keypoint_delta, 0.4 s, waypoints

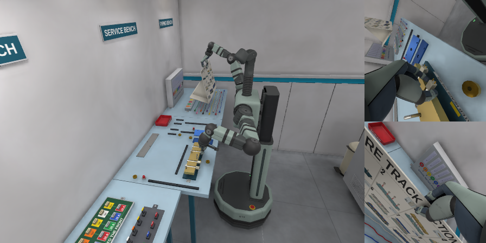R 197 457 1874, 24 97 -6, -93 25 25, 0, tips 13 32 104, 18 42 105, 3 42 105, -11 41 102. L 83 791 1028, -25 97 7, -23 1 -97, 12, tips 12 -22 104, 12 -57 105, 6 -36 58, -8 -34 51. Base. Camera 842, -3 48 88, 100 6 0

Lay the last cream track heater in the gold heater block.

R500499499t502525489i497482490m500497499r501497498 L500443500t500501500i500500500m500500504r500500504 B500500500
